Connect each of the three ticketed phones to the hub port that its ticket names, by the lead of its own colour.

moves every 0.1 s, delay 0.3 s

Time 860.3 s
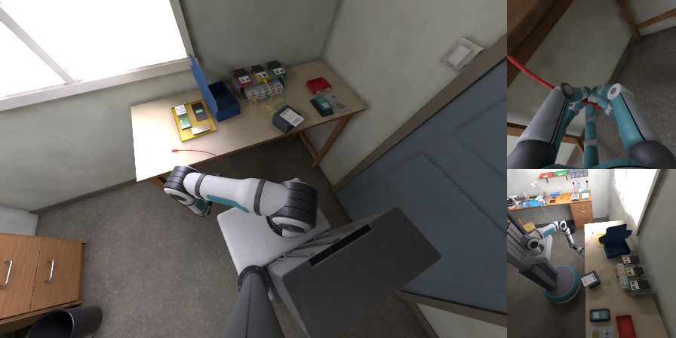C562 R446744367525526593480596479015t500486646i514496647m511512647r489512648l487496647e443627306

Rr521496491
Rm478497490
R501499500500500501500r522496490l501500500
R503499501499500503500
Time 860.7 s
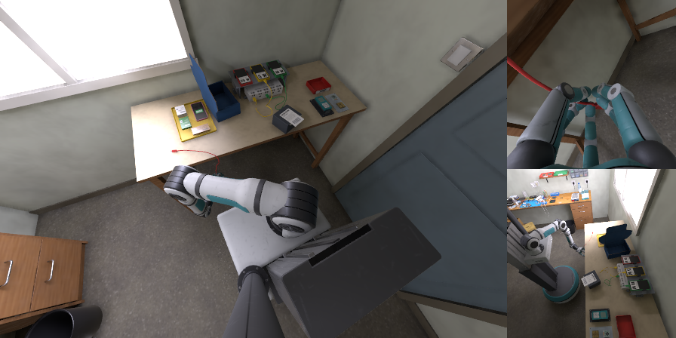C562 R446744367525526593480596479015t500486646i514496647m511511647r489512647l487496646e443627306

R506499503498500505500m477497490r523496490
R508499504498501507500l501500500
R509499504498501508500t500497500i503499500m478500490r521498490l498499500
R510500504498501507500t500493500i506498500m481504490r519502490l494498500
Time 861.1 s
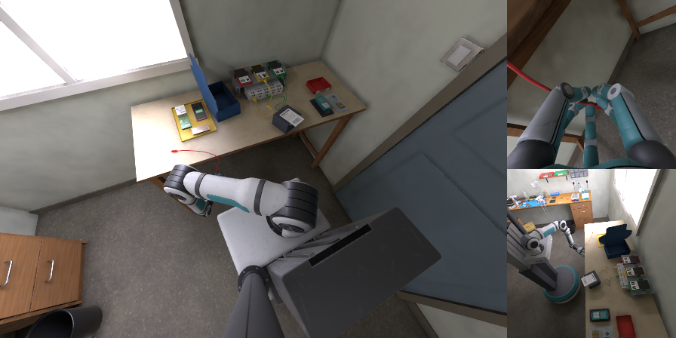C562 R447744368524527593477595478015t500486646i514496647m511511647r489512647l486496646e443626306

R508499503499501505500t500490500i509497500m483508490r517506490l489496499
R504498502500500501500t500489500i511496500m486511492r514509491l487495500
R502498500501499497500t500489500i512496500m489513493r511511492l488496500
R502498500502499496500t500491501i510497501m492513495r509510494l491497501
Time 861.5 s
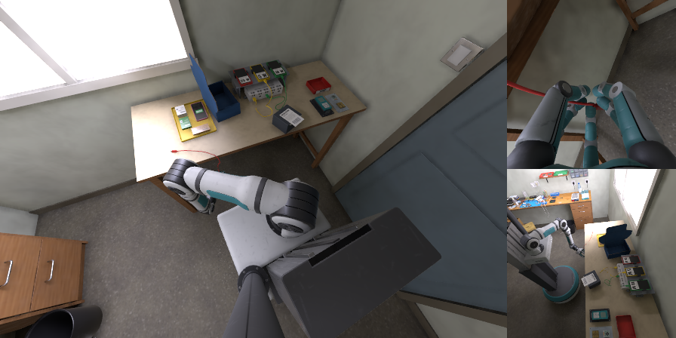C562 R450745370522532592467591476021t500481646i517495646m511514646r489515646l483495646e444623309

Rm492511496r509508495
R500499500501499499500t500497500i503499500m494507497r507504497
Rm494503499r506500498
R501499499500500500500m495501500r505498499
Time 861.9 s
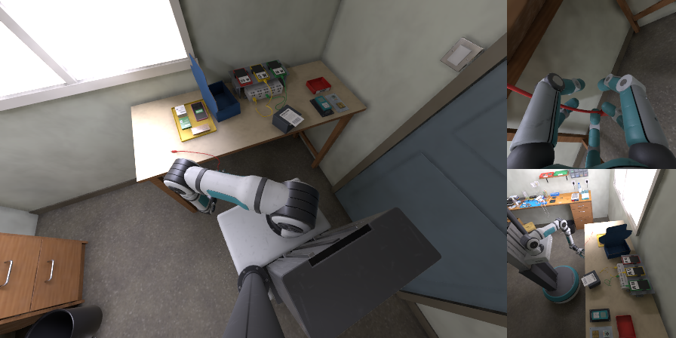C562 R451744370523530593470593477047t500469647i529491647m511528642r488529643l470490646e444623310

Rm496500501r504497500
Rm497498501r503496501
Rm497497501r502495501
Rm498496501r502495501
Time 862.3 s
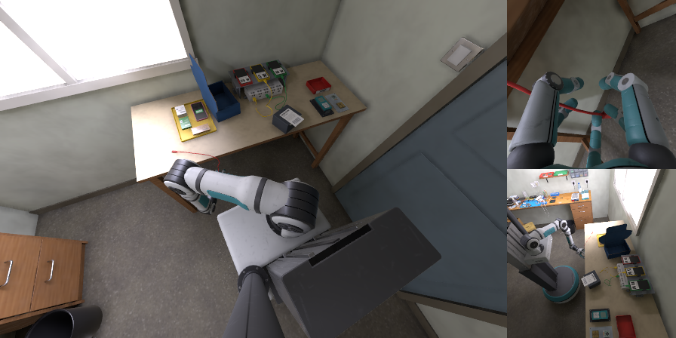C562 R451744370522530593471593477053t500467647i531490646m512533644r488533643l469490647e444624310

Rm499497501r501496501
Rm500497501r500497501
Rm501497500r499498501
Rm501498500r500500501
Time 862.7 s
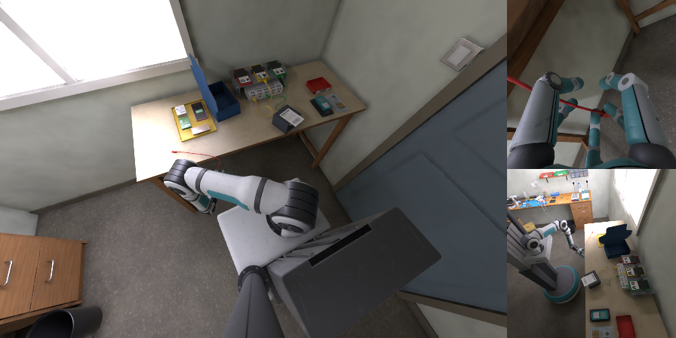C562 R451744370522530593471593477049t500467647i531490646m513530646r488528645l469490647e444624310

Rm502498500r499500500
Rm505499500r495500500
Rr494499500
Rm504500500r495500500
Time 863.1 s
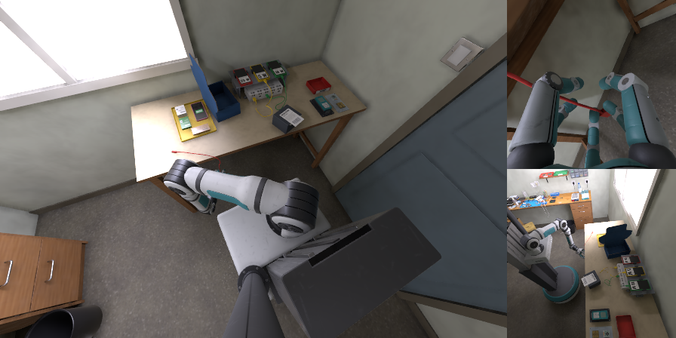C562 R451744370522530593471593477047t500467647i531490646m514528646r487527646l469490647e444624310

hold
hold
R501497500
R501495499t500498500i502499500m501501500r498502500l498499500
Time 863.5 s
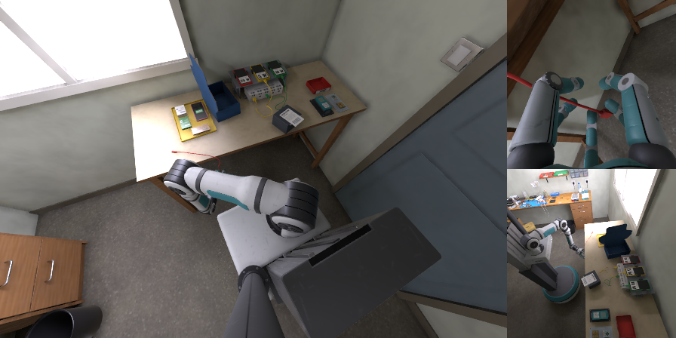C562 R451744370522530593471593477050t500467647i531490646m519527646r481526646l469490647e444624310

R500496496t500496500i504499500m502503500r497503500l496499500
R500497493r498503500
R500498494t500498500
hold
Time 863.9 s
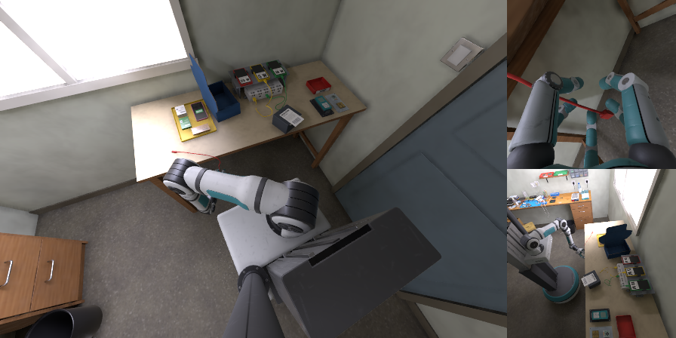C562 R451743370522530593471593477052t500466647i532490646m520527646r480527646l468490647e444623310

hold
R501499500
hold
hold
hold
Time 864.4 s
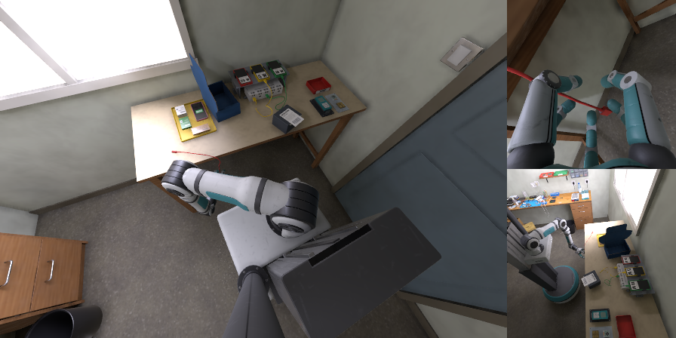C562 R451743368522530593471593477058t500463647i535489647m521530646r478530646l465489647e443622308

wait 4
R501501500501499500500
R500502500502499500500
R500504500503498500500
R499506500503497500500
R499508500504497500500
R499508500504497500500t500502500i498500500m500499500r501499500l502500500
R499508500504497500500i499500500l501500500
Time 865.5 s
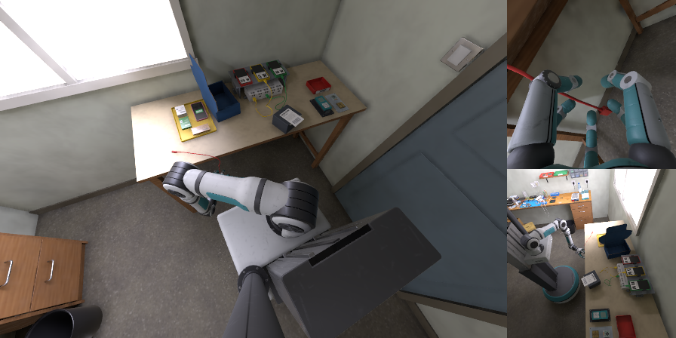C562 R450744368520527594472594480058t500463647i535489647m521530646r478530646l465489647e444627307

R499506501503497500500t500509497i488504496m493490496r507490496l513504496
R500504500502498500500t500501500i499500500m500499500r500499500l501500500
R500502500501499500500i499500500m500500501r500500501l501500500
R500500500t500509497i488504495m493490496r507490496l512504495
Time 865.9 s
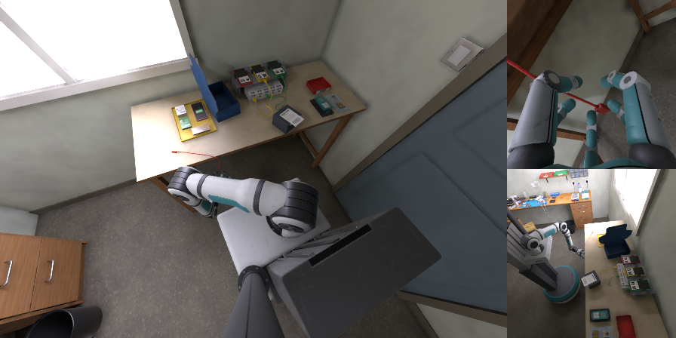C562 R449748368516521596473595484055t500465646i534489646m521529646r479529646l466489647e445633307

Rt500500501i501500501m500501501r500501501l499500501
Rt500505499i494502498m496494498r504494498l506502498
Rt500495502i507498503m504506503r496506503l492498503
hold
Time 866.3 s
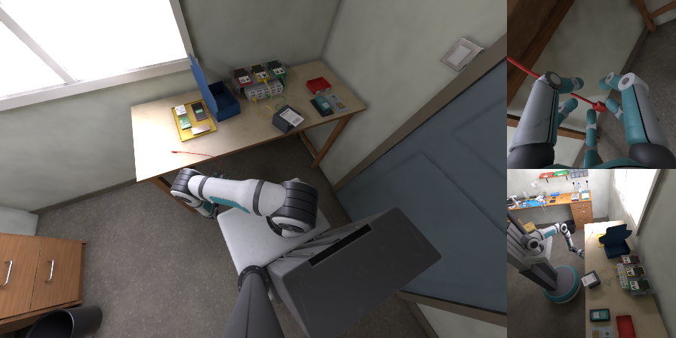C562 R449749369515520597473595485040t500471645i525492644m516522644r484522644l475492644e445635306

hold
Ri503499501m501502500
hold
hold
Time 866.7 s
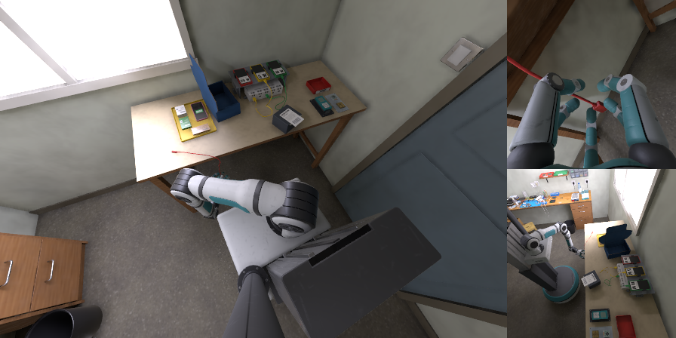C562 R449749369515520597473595485048t500468646i529491646m519526647r481526647l470491646e445635306

R500499501500499497500
R499498501500498494500
R499499501499498493500
R499499500499499494500t500501500i499500500m499499500r502498499l501500500
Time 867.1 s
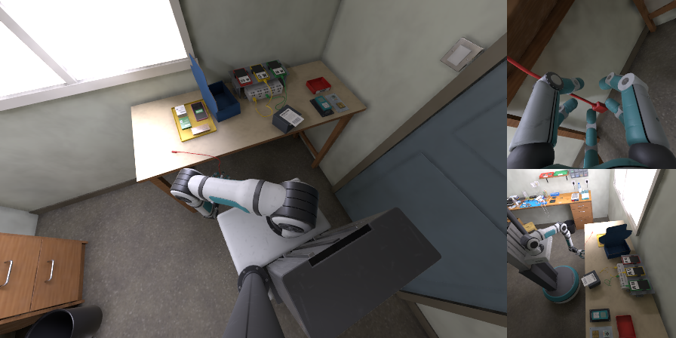C562 R449749369515520597474595484050t500468646i531490646m519527646r480527647l469490646e445635307

R499500500499500496500t500505500i495501500m497496500r504495499l505501500
R500500499500501497500t500508500i492503500m495494500r506492500l508502500
R500501499t500510500i490503500m494492500r506492500l510503500
R500502499500500499500t500502499i497501499m498497499r502498499l503501499
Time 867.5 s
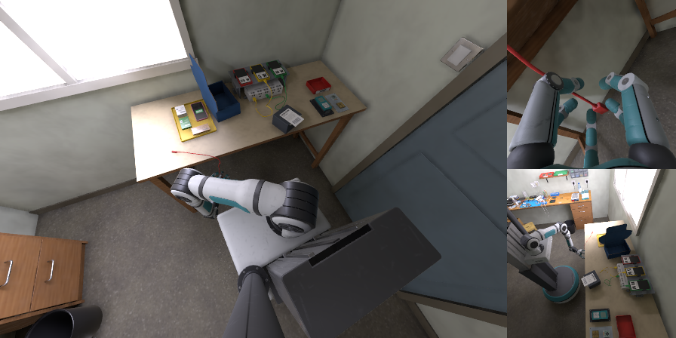C562 R448749369515520597483597483049t500468646i531490646m519526646r481526647l469490646e445635307

Rt500506498i492503497m495493497r505493497l508503497
R501501500t500509496i488504494m491489494r509489494l512504494
R501501500t500510496i487504494m490489494r510489494l513504494
R501501499i491503496l509503496
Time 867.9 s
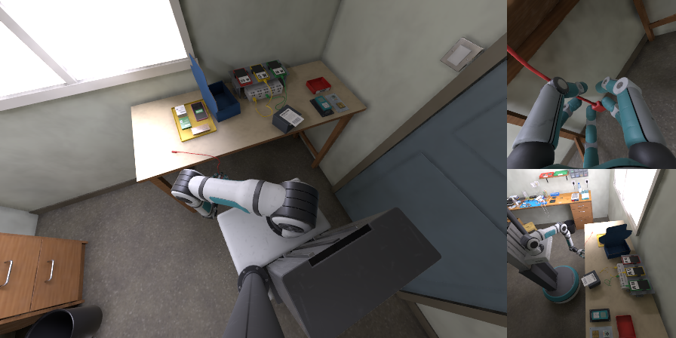C562 R448750369516519597485597483033t500476646i523492647m516520647r485519647l477492646e445636306

Rt500503499m491494496r509495496
Rt500502500r509495496
hold
Rt500502500i497501499m491495496l502501500
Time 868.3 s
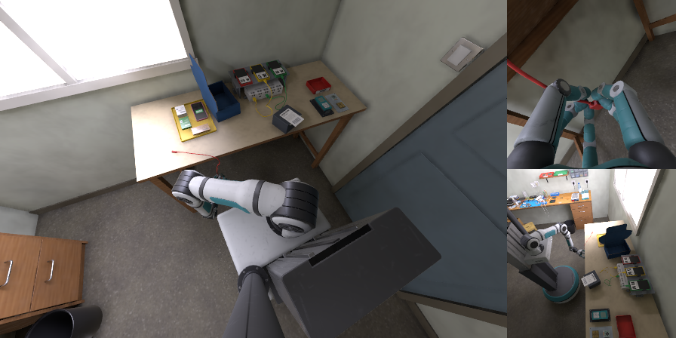C562 R448750369516519597486597483019t500485642i512496641m514512644r486512644l489496641e445637306

Rt500493504i509498506m499505503r501505502l490497506
Rt500491505i511497507m499506503r501506503l488496507
Rt500491505i512497506m499507503r501506503l488496507
Rt500496502i504499501m497505501r503505501l496499502
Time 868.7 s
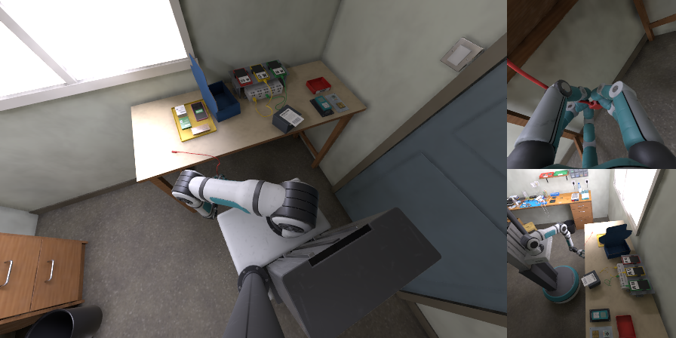C562 R448750369516519597486597483018t500486643i511496642m514511644r485511645l489496641e445637306

R501500500t500500499i500500499m496504500r505504500l501500499
Rt500502499
Rt500502499m495501499r506501499l501501499
Ri499500500m495499499
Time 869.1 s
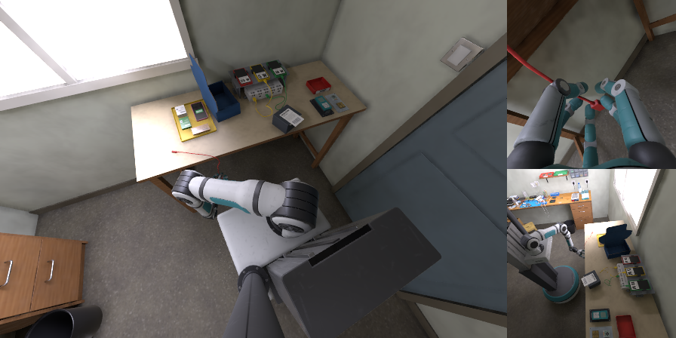C562 R448750369516519597486597483031t500477648i522493647m515518648r484518648l478493648e445637306

Rt500502499i498500500m495497498r504498498l501501500
Rt500506500i495502500m494493498r503497498l505501500
Rt500505500
Rt500505500i495502500m494494499r503498499l505501500
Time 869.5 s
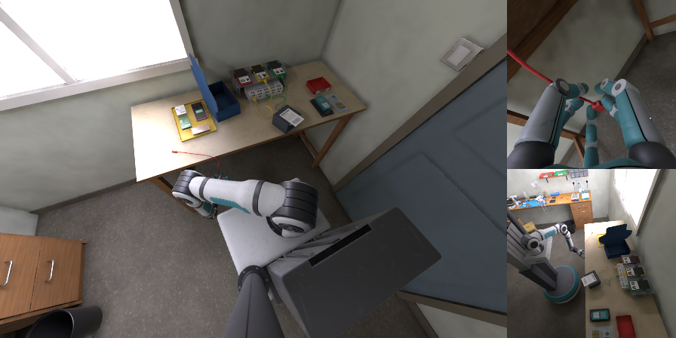C562 R448751369516519597486597483032t500479647i520493647m515520648r485520648l480494647e446637306

Rt500502499i497501499m495496498r505496498l503501499
Rt500505498i493502497m492493495r509492496l507502497
Rt500506497i491503495m491491493r511490494l509503495
R501500500t500506497
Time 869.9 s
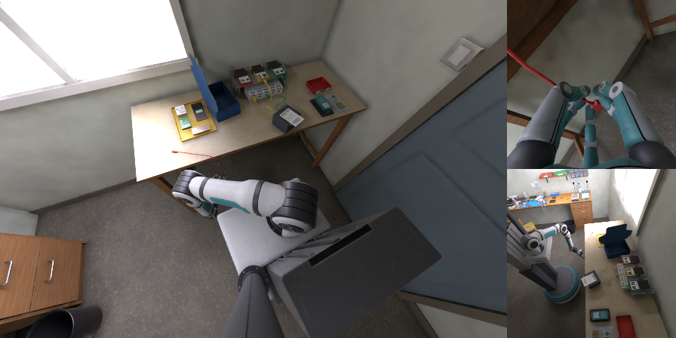C562 R448751369516519597486597483024t500485647i515495647m514515648r484518648l485495647e446637306

hold
R501501500
hold
hold
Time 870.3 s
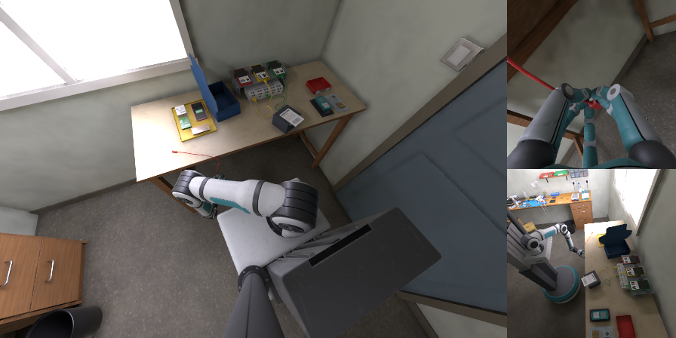C562 R448751369516519597486597483017t500489645i511497644m514511646r485513646l490496644e446637306

hold
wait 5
R500497498499500501500
R500494496498501501500
R500492494497502501500
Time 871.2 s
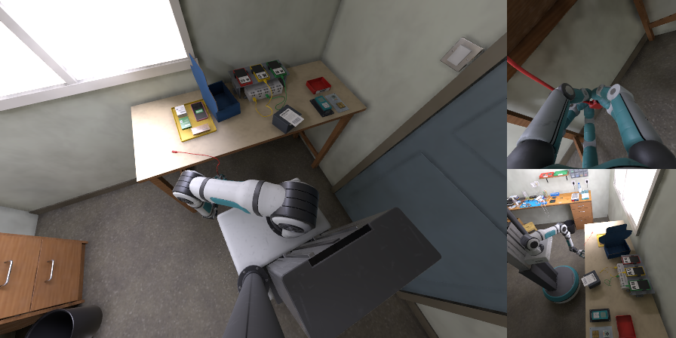C562 R448751369516519597486597483016t500489644i511497644m514511646r485513646l490496644e446637306

R500492493497502501500
R499489492497502502500
R499486490495503503500
R498483487494504503500
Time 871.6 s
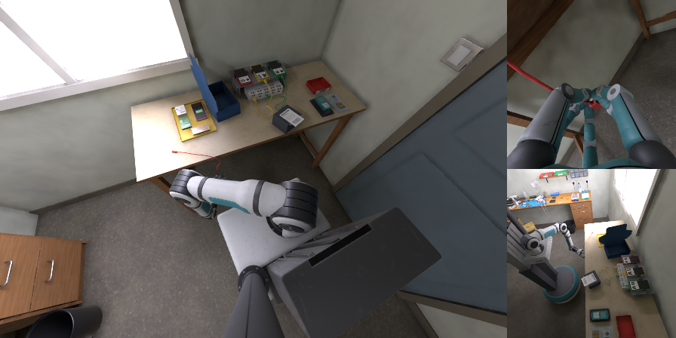C562 R447749367517523596484596479016t500489644i511497644m514511646r485513646l490496644e444633305

R498480485493504503500
R498477483492505504500
R497473482491506504500
R497470481490506505500
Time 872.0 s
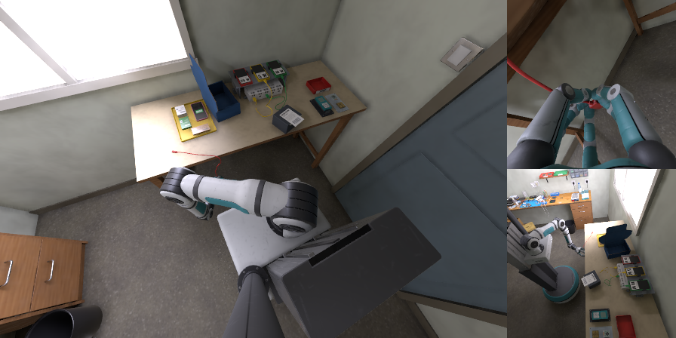C562 R446742361520532592478594472016t500489644i511497644m514511646r485513646l490496644e442621302

R497468481489507505500
R497466481487507506500
R497464483486507506500
R498461485484506506500
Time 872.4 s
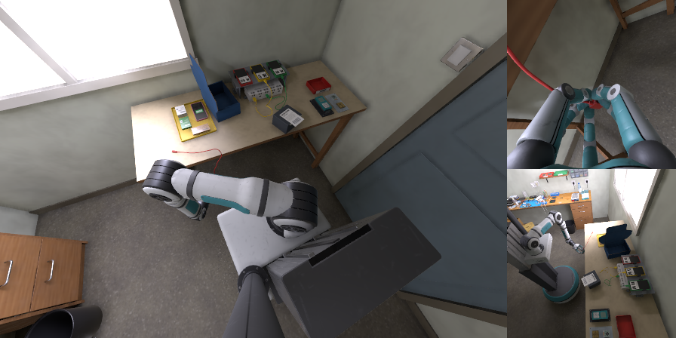C562 R445731353525547585469587461016t500489644i511497644m514511646r485513646l490496644e442600298

R498460487482506507500
R498459490481506508500
R499459493481507508500
R499458496481507509500
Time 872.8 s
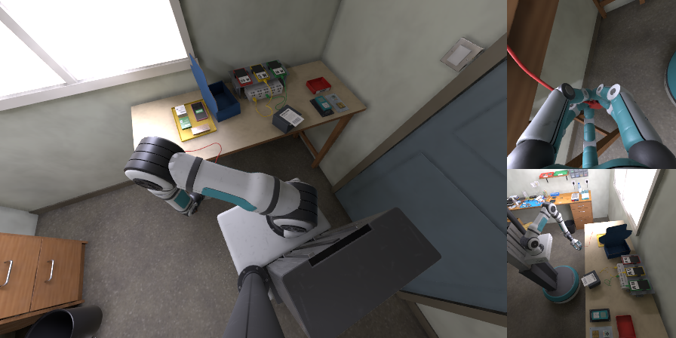C562 R444715346526568569457572446016t500489644i511497644m514511646r485513646l490496644e451574298

R500458498481508509500
R500459501482508510500
R499459503483509511500
R499459506484511512500
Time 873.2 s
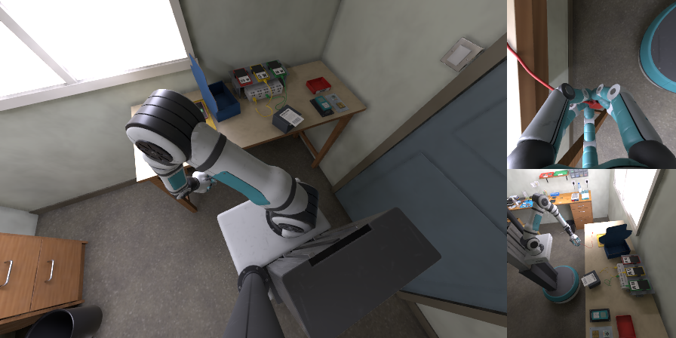C562 R442698343522587544443548434016t500489644i511497644m514511646r485513646l490496644e469551302

R499459508486513513500
R500460510488515513500
R500461511490516513500
R500462512491517513500
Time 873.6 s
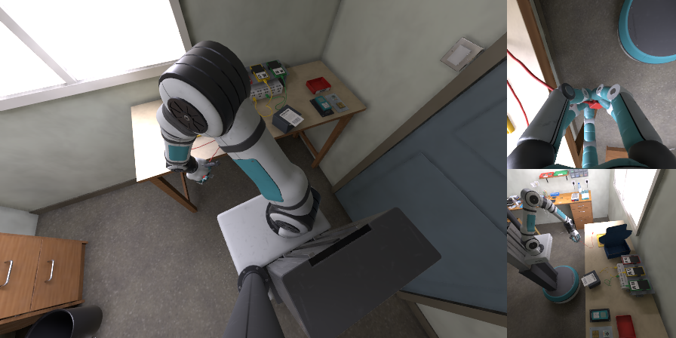C562 R441681344510597521426521436016t500489644i511497644m514511646r485513646l490497644e488537304

R499463513492518513500
R499465515493519513500
R500466515494519512500
R500469515495517511500
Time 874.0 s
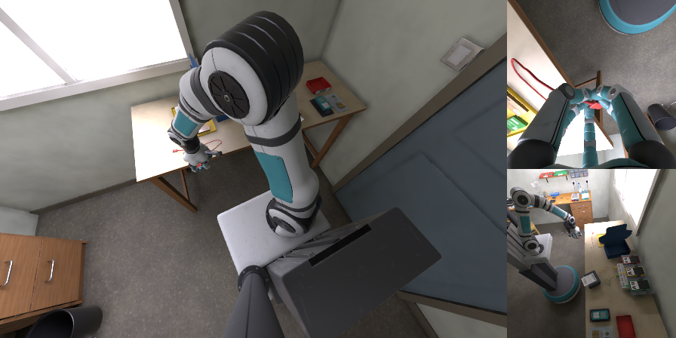C562 R440665349493600507410497456016t500489644i511497644m514511646r485513646l490497644e502531301

R500471514495516511500
R500475513496515510500
R500477512496513508500
R500481510497510507500
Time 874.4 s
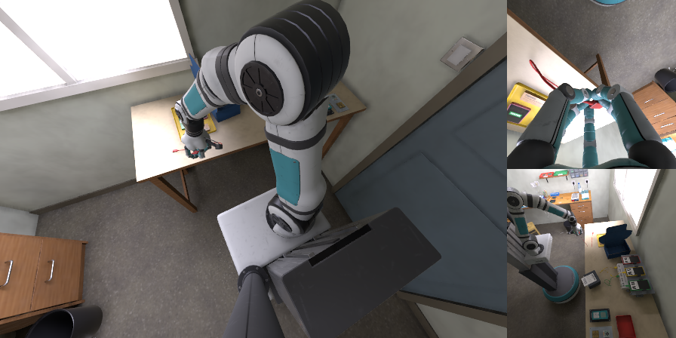C562 R439652355477597503404478482016t500489644i511497644m514511646r485513646l490497644e511528298

R501484508497508506500
R501488506498507505500
R501490505498505504500
R501492504499504503500
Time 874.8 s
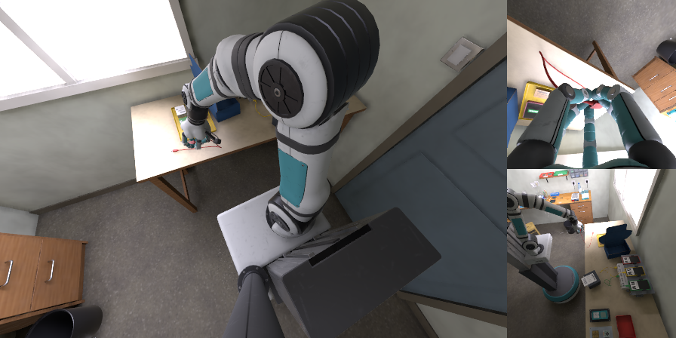C562 R438644360467594502406467499016t500489644i511497644m514511646r485513646l490497644e515527296

R501493503499503502500
hold
hold
R502499500500500501500
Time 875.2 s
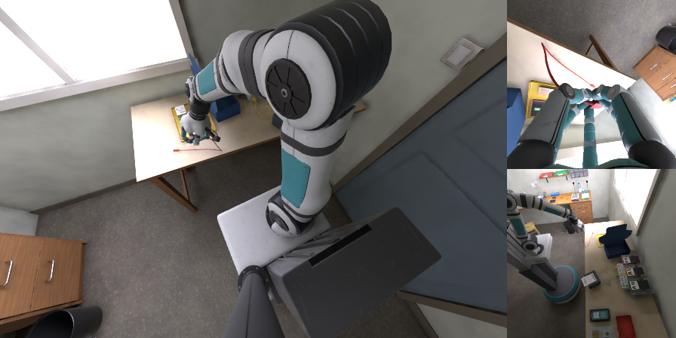C562 R438640362463593503407463506016t500489644i511497644m514511646r485513646l490497644e517527295

hold
hold
hold
hold
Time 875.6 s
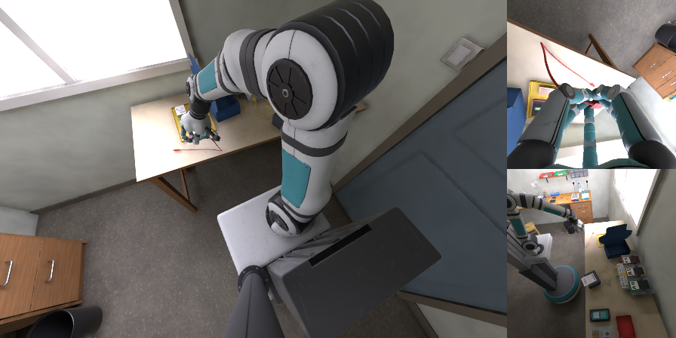C562 R438640362462593502408462506016t500489644i511497644m514511646r485513646l490497644e517527295

hold
hold
hold
R502498499
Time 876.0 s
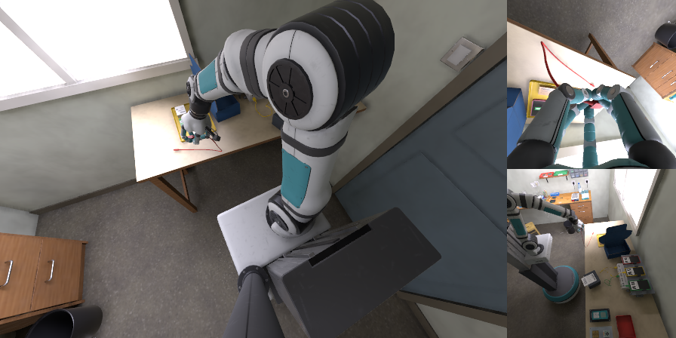C562 R438640362462593502408462506016t500489644i511497644m514511646r485513646l490497644e517527295

R502495499
R502490500e500492499
R501484500e499485501
R501479500e499480501
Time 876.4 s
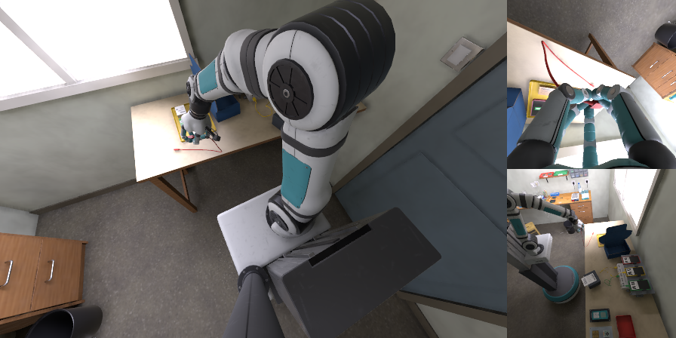C562 R438639362462593502408462506016t500489644i511497644m514511646r485513646l490497644e518527295

R501476499e501479499
R501473500e502479498
R502475500e501480499
R502478500e500480500
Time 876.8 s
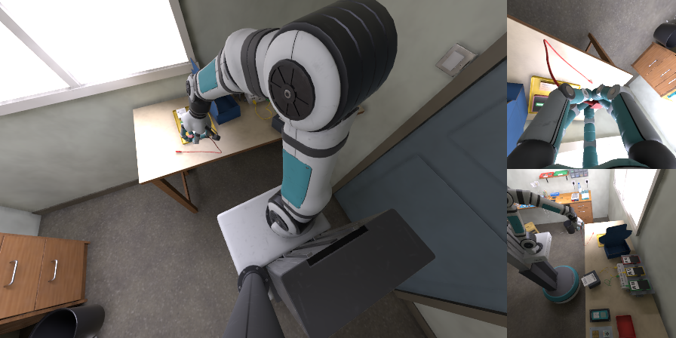C562 R438639362462593502408462506016t500489644i511497644m514511646r485513646l490497644e518527294

R502479500e500479500
R501479500e500479500
R501478500e500479500
R502479499e500479500
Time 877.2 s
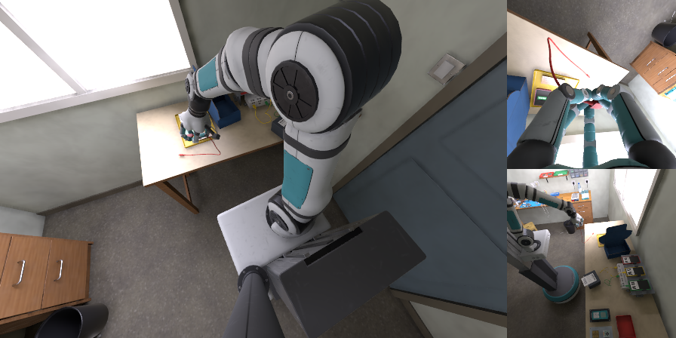C562 R438637362462593502408462506016t500489644i511497644m514511646r485513646l490497644e518528294

R502478499e500479500
R502478500e500479500
R501479500e499479501
R502479500e499479501
